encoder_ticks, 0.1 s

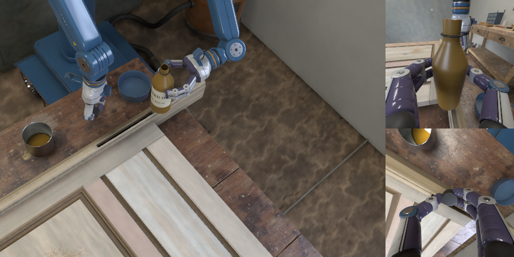R joints 140 21 98 -28 -42 -117, 543 -344 167, 0 -5 -100, -57 82 -4, 18, tips 0 -20 144, 12 14 145, -12 16 146. L joints 105 -16 55 89 -81 -45, 613 -147 225, -16 -97 -18, -98 17 -6, 55, tips 0 36 145, 12 -36 146, -12 -35 146. Torso joints 672. Camera 1161 -731 1315, -30 43 -85, 65 75 15
3644,2284,3167,1731,1573,711,18,0,-20,144,12,14,145,-12,16,146,3243,1867,2678,3061,1126,1541,55,0,36,145,12,-36,146,-12,-35,146,672

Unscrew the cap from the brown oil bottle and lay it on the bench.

3585,2352,3211,1633,1662,836,3,0,11,126,12,-11,133,-12,-10,133,3242,1867,2677,3061,1126,1542,40,0,-2,130,12,-4,137,-12,-4,137,672
